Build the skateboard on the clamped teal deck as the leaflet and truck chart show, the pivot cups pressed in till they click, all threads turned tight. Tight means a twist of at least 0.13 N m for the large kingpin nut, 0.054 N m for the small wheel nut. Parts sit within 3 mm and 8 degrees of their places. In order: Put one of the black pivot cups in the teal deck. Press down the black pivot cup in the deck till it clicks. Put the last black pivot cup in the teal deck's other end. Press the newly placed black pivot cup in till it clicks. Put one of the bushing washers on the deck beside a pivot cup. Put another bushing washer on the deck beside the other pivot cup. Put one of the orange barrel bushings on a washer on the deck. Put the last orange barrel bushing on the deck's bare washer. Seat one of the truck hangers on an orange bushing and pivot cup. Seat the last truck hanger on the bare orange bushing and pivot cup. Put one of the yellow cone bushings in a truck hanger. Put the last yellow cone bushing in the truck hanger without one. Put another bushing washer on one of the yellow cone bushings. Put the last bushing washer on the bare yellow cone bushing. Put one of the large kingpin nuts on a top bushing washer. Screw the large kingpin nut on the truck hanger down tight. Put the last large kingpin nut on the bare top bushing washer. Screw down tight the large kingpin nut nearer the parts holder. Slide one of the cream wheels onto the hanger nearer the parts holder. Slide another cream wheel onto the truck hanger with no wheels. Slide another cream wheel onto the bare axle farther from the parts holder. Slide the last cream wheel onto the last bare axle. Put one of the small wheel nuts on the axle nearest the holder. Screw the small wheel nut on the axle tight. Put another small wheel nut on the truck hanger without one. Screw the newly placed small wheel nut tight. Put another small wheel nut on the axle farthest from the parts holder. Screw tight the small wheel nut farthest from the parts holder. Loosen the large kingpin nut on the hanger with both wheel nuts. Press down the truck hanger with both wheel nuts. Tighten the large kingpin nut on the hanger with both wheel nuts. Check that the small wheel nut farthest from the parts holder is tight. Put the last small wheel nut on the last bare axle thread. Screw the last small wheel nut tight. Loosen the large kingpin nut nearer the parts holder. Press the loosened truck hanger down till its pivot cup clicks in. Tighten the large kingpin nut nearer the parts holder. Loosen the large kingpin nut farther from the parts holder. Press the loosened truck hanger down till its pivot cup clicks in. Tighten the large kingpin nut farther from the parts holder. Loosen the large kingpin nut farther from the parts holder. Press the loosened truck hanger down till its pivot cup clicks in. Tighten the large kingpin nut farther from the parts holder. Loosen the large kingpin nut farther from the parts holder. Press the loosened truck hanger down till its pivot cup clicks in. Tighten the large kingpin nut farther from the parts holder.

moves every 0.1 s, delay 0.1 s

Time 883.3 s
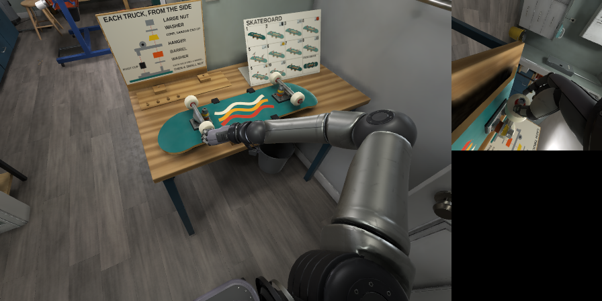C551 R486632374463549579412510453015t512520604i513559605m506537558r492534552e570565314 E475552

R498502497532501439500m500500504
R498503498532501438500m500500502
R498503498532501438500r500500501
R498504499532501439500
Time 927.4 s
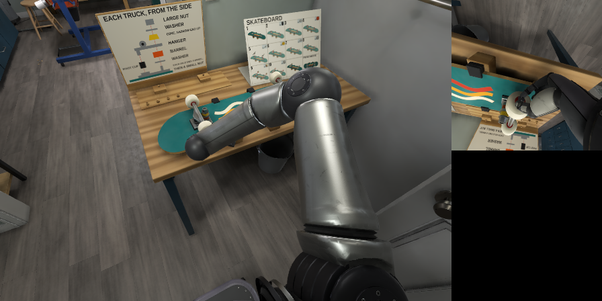C551 R484632374511515598473596489001t514529603i515549604m505536559r491534552e536551321 E475552

R500499499499500504500t501517494i501486494m500500497r500500498
R500499500497500507500t502519493i503484494r500500498
R501498500497500509500i503484493m500500497r500501498
R502498501496500509500t503520492i503483493r500501498
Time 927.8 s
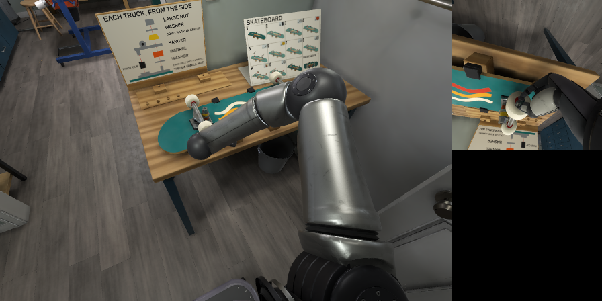C551 R485632374510517598468594487001t513529603i516549604m505536556r491534550e538552321 E475552

R502499501497500507500t502521491i500480490r500501498
R502499501498500505500m500501499
R502500501499500503500t503520491m500501499r500501499
Rr500501499
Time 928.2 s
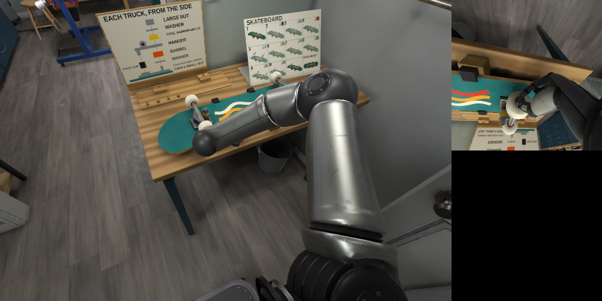C551 R485631374508521597460590484000t512530603i516549604m506537554r491535548e542552321 E475552

hold
hold
hold
R500500500501500496500t503512496i500487495
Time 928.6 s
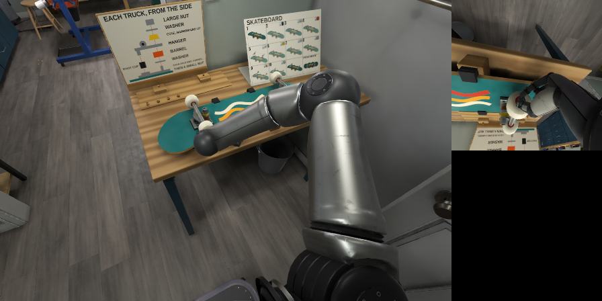C551 R485631375508521597459590484001t512530603i516549604m505537553r491536547e543552321 E475552

R499500500503500493500t501502499i500498499
R499501499504500490500t500499500i500501500
R499501499504500489500t500498500i501502500
R499500499503500492500t500497500i501503500
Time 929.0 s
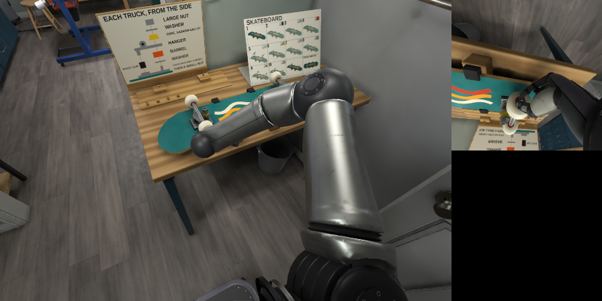C551 R485632374509518598466593486004t512528603i515551605m505537553r491536547e541552321 E475552

Rt500497500i501503500
Rt500497500
Ri500501500
hold
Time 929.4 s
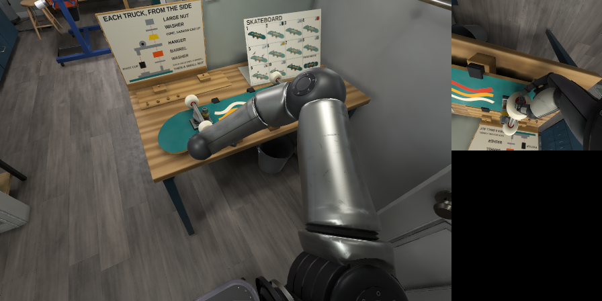C551 R485632374510515598471595488008t512525603i516554605m505537553r491536547e538551321 E475552

Ri500499500
Rt499499500
R500499498
R501500496
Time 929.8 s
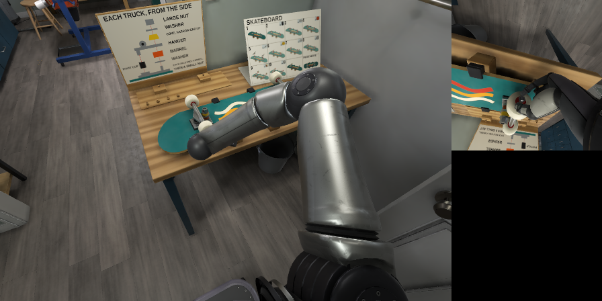C551 R485632374510515598471595488008t512525603i516553605m505537553r491536547e537551321 E475552

R501500494
Rt500498501i498502501m500499504r500499503
R500499496t501497501i498504501m500500505r500499504
R500499498i497504500m500500505r500500505
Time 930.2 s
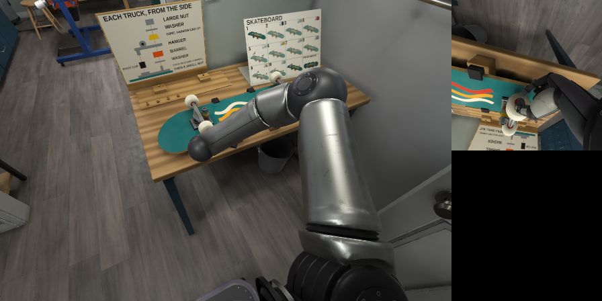C551 R486632373510515598471595488010t511523604i516554605m506537555r491535548e538551321 E475552

Ri498503500m500500505r500499505
Rm500500504r500499504
Rm500500503r500499503
R501497496
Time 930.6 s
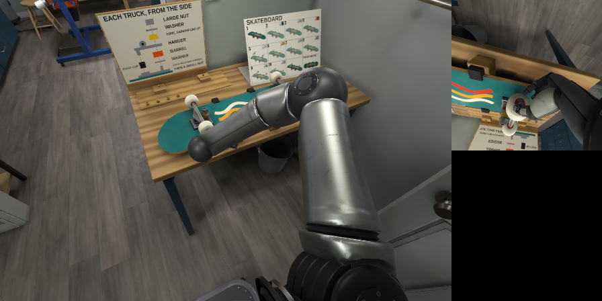C551 R486632373510515598471595488013t512521604i513558605m506537561r491534554e538551321 E475552

R503493491t500499500m500500501
R504483488
R504472489
R503458492e513472488
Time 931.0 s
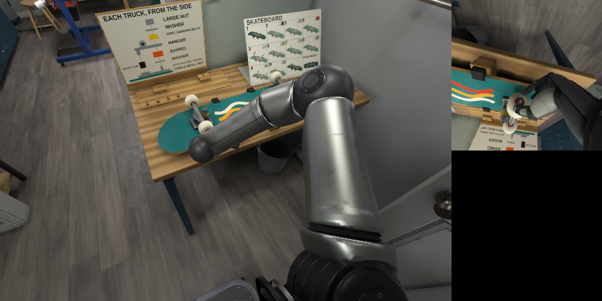C551 R487629370510515598471595488014t512521604i513558605m506537562r491534555e540550320 E475552

R501448496
R500453497
R499470498
hold
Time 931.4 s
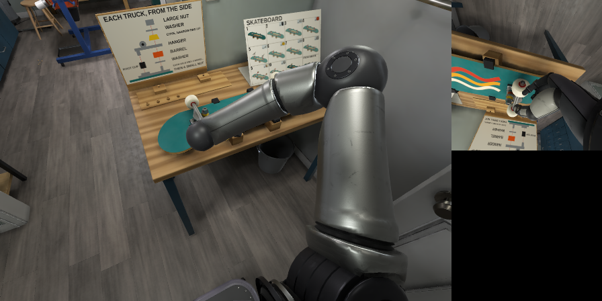C551 R487614369510515598471595488014t512521604i513558605m506537562r491534555e544541316 E475552

hold
hold
hold
B500502500
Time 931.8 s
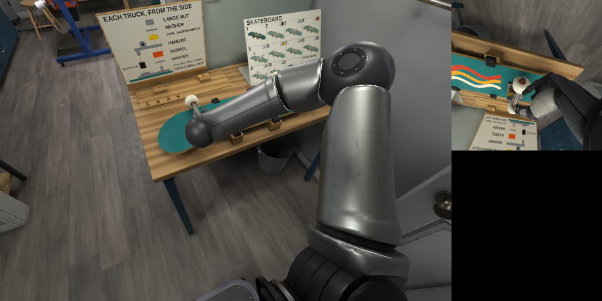C551 R487612369510515598471595488014t512521604i513558605m506537562r491534555e545539315 E475552

B500511500
B500524499
B501534499
B501534499
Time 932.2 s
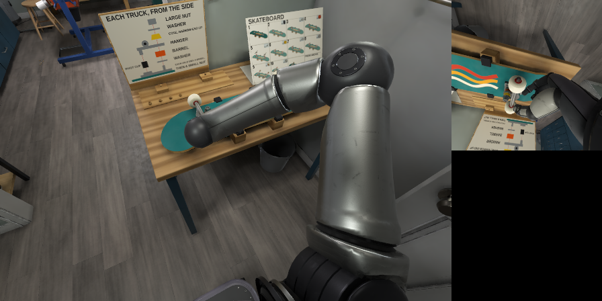C551 R487613369510516598471595488014t512521604i513558605m506537562r491534555e545539315 E475552

B500522500
hold
hold
hold
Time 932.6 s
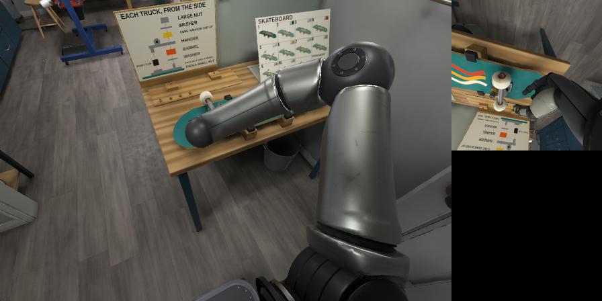C551 R488612369510515598471595488014t512521604i513558605m506537562r491534555e546539316 E475552

hold
hold
hold
hold
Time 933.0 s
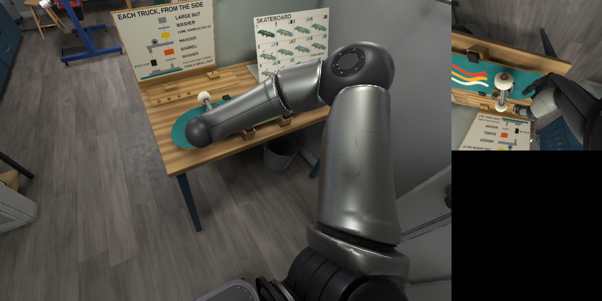C551 R487612369510515598471595488014t512521604i513558605m506537562r491534555e545539315 E475552

R502500500500499502500i499501500
R506501503500494512500
R512503506500489523500
R519505509500484531500
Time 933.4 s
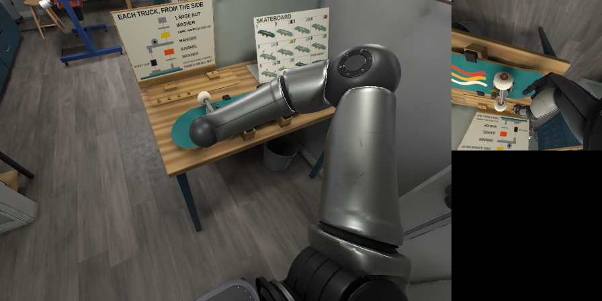C551 R489613370506516599465593487015t512521604i512558605m506537562r491534555e548540315 E475552

R522505509501482535500
R522506509501481536500
R520506509501482535500
R516504507501485527500
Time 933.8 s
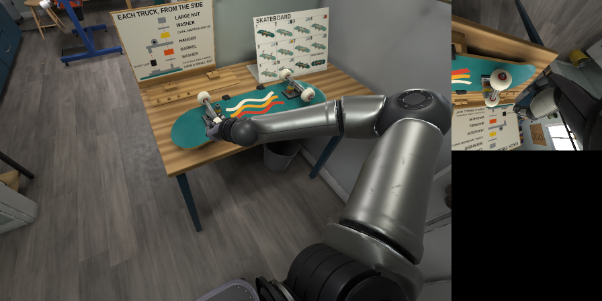C551 R494615373481513597435573477015t512520604i512559605m506537562r491534555e572554310 E475552

R512503505501490518500
R508502503501493511500
R505501502500495509500
R504501502500496508500
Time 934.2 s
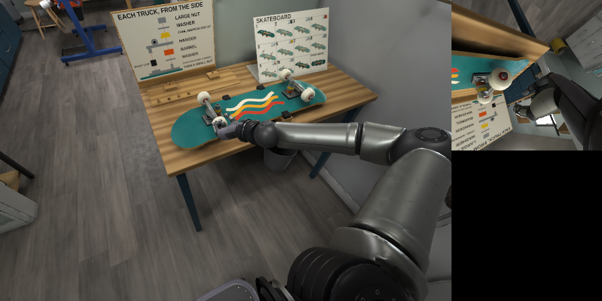C551 R497616375467507594424557469015t512520604i512559605m506537562r491534555e584567304 E475552

R504501502500496508500
R504502502500496508500
R503502501500496508500
R505503502500496507500
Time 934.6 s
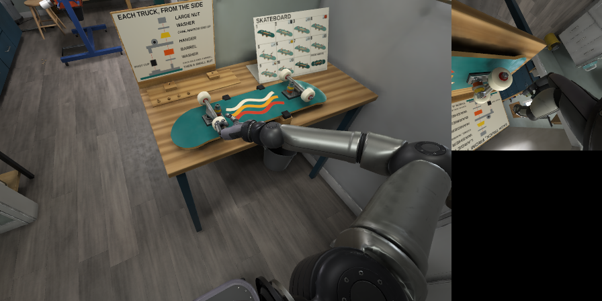C551 R499617376462504592421550465015t512520604i512559605m506537562r491534555e587574301 E475552

R505509502501496507500
R505517503501497506500
R503531502501498505500
R502542501
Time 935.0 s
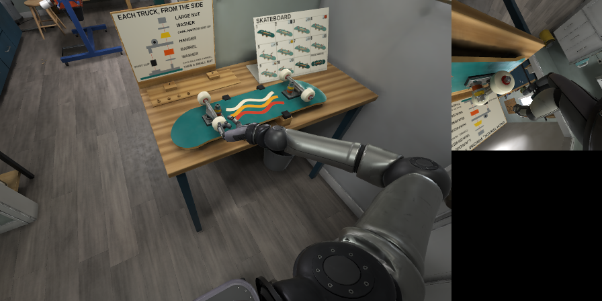C551 R500620377458501591419544461015t512520604i512559605m506537562r491534555e588582299 E475552

R502538500500500502500
R501524499
R500510499
hold
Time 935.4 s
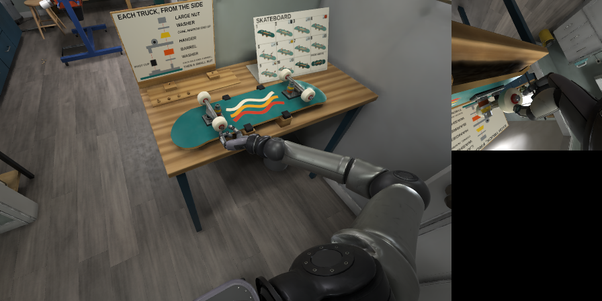C551 R501631377457500590418542461015t512520604i512559605m506537562r491534555e586592298 E475552

hold
hold
R502487494
R504475489
R505464489
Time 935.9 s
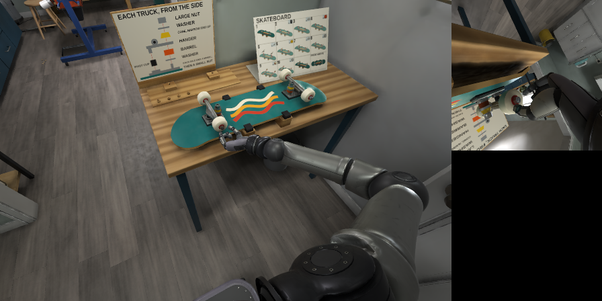C551 R501631377457500590418542461015t512520604i512559605m506537562r491534555e587592297 E475552

R503460491
R501455495
R500455498
R500466499
